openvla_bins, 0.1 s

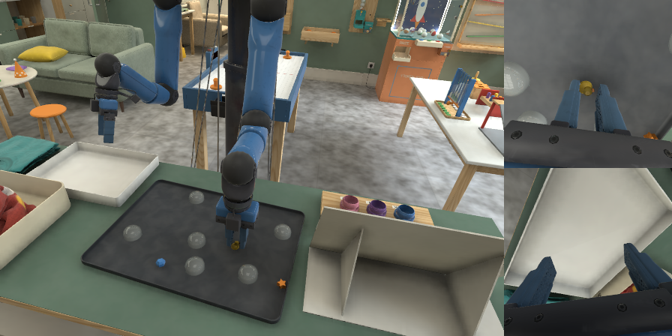R -486 -108 1026, -16 95 28, 55 32 -77, 94. L -39 187 796, -5 84 55, 97 16 -17, 24. Base. Camera 625, 4 -84 -55

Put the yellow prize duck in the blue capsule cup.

128 128 128 128 128 128 255 128 128 128 128 128 128 17 128 128 128
